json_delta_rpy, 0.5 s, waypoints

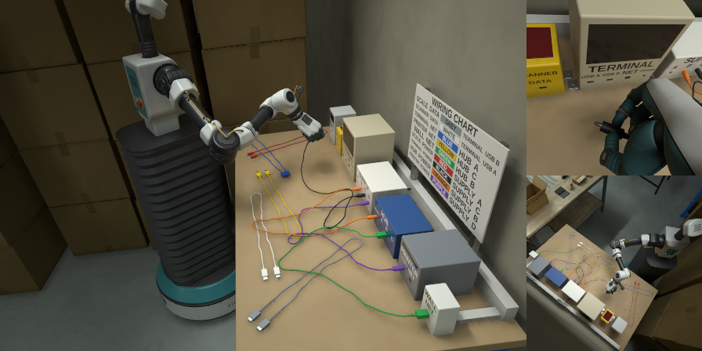R 439 -453 971, 25 28 -93, 42 -90 -16, 2, tips 19 34 106, 18 57 108, 7 45 63, -10 43 56, -22 42 51. Base. Camera -416 -1487 1658, 43 73 -53, 83 -56 -10

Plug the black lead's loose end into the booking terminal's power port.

{"arm": {"position": {"x": -17.9, "y": -81.7, "z": -43.5}, "rotation": {"roll": 4.3, "pitch": 2.9, "yaw": -32.5}, "grip": 0.00, "thumb": {"thumb_x": 0.9, "thumb_y": 4.1, "thumb_z": -2.1}, "index": {"index_x": 1.0, "index_y": -6.0, "index_z": -4.0}, "middle": {"middle_x": 0.0, "middle_y": 0.1, "middle_z": 0.0}, "ring": {"ring_x": -0.1, "ring_y": 0.3, "ring_z": -0.1}, "little": {"little_x": 0.6, "little_y": -0.7, "little_z": 0.1}}, "base": {"forward": 0.1, "left": 0.0, "turn_left": 0.0}}
